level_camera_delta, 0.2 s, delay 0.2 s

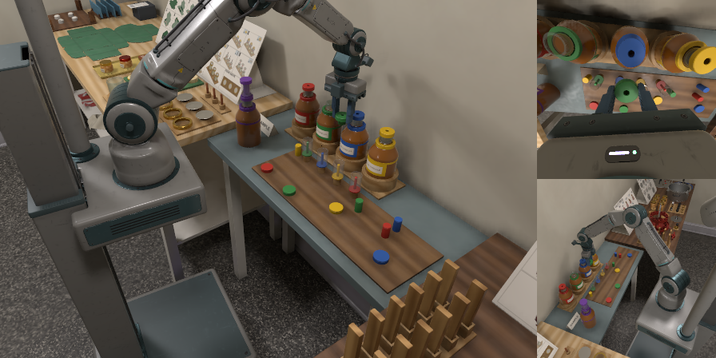R 205 615 1088, 1 100 0, 70 0 -72, 40. Base. Camera 816, -1 61 79, 100 2 0

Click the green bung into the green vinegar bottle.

R489473595500515500490 B500500500
